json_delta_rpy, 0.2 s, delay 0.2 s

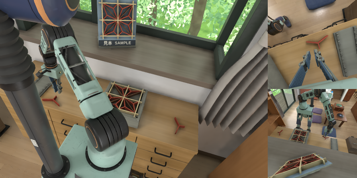R 401 462 102, -1 -2 -100, 7 100 -2, 18. Base. Camera -272 -111 934, 71 11 -69, 26 -96 12

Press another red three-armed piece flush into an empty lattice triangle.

{"arm": {"position": {"x": -0.5, "y": 6.6, "z": -16.3}, "rotation": {"roll": -0.1, "pitch": -0.3, "yaw": 0.3}}}
